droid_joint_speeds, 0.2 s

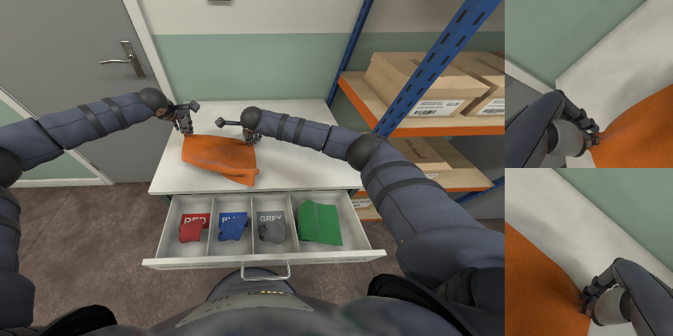R joints 73 18 -82 81 37 -76 72, 649 -38 817, 3 0 -100, 100 -9 3, 0, tips 14 38 125, 21 53 126, 5 51 126, -12 47 122, -28 49 109. L joints 89 41 -95 86 60 -56 51, 672 198 873, 3 0 -100, -100 8 -3, 0, tips 14 -39 125, 22 -53 126, 2 -50 125, -13 -47 122, -28 -49 109. Torso joints 605. Base. Head -5 52. Camera 124 -7 1310, 61 -5 -79, -9 -100 0

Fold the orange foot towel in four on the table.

[0.00, 0.02, 0.00, 0.05, 0.00, -0.02, 0.02, 1.00, 0.000, 0.000, 0.000, 0.000, 0.000, 0.000, -0.002, -0.005, -0.002, 0.000, 0.000, 0.000, 0.000, 0.000, 0.000, 0.00, 0.00, 0.00, 0.01, -0.01, -0.01, 0.01, 1.00, 0.000, 0.000, 0.000, 0.000, 0.000, 0.000, 0.000, 0.000, 0.000, 0.000, 0.000, 0.000, 0.000, 0.000, 0.000, 0.000, 0.000, 0.000, 0.00, 0.00, 0.00]
